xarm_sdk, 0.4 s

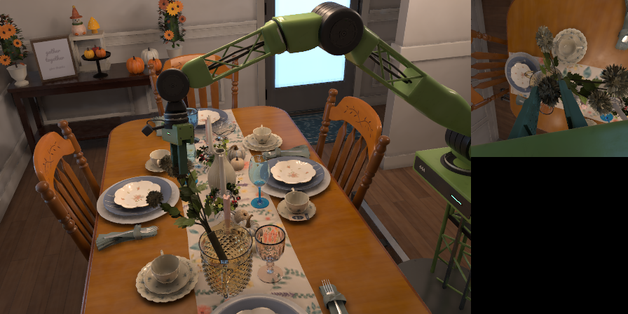R 1068 121 1146, 5 30 -95, 39 -89 -26, 33. Camera 1071 1149 1772, -13 -86 -50, -98 18 -4
arm.set_servo_cartesian([1067.8, 121.4, 1146.2, -164.9, -9.1, 21.1])
arm.set_gripper_position(270)

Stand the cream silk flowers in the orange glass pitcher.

arm.set_servo_cartesian([1066.1, 124.1, 1124.9, -165.0, -9.0, 21.1])
arm.set_gripper_position(246)
